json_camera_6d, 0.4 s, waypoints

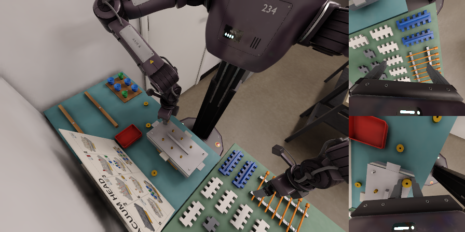R -36 18 749, -10 55 83, 36 -76 54, 24. L 331 245 547, -10 55 83, 92 -28 29, 110. Base. Camera 740, 9 -55 -83
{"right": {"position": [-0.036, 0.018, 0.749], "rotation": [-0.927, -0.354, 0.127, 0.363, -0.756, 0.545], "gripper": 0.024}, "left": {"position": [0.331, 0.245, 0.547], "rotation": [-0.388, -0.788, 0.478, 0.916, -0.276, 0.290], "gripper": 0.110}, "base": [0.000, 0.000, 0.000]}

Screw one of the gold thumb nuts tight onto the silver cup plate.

{"right": {"position": [-0.037, 0.017, 0.749], "rotation": [-0.324, -0.806, 0.496, 0.941, -0.222, 0.254], "gripper": 0.015}, "left": {"position": [0.331, 0.246, 0.547], "rotation": [-0.380, -0.790, 0.481, 0.920, -0.269, 0.285], "gripper": 0.110}, "base": [0.000, 0.000, 0.000]}
